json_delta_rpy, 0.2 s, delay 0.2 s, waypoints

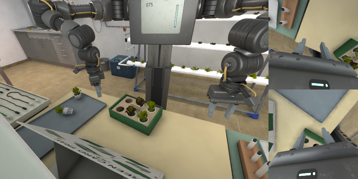R 407 -296 147, -1 2 -100, -90 -44 0, 57. L 514 256 168, 0 1 -100, 4 -100 -1, 50. Base. Camera 926 27 533, -81 -20 -55, -21 98 -4

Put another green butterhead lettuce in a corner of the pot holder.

{"right": {"position": {"x": 18.7, "y": -88.0, "z": 0.0}, "rotation": {"roll": 11.5, "pitch": 4.1, "yaw": -4.7}, "grip": 0.73}, "left": {"position": {"x": 0.1, "y": -2.1, "z": 0.1}, "rotation": {"roll": -0.2, "pitch": -0.4, "yaw": -0.4}}}
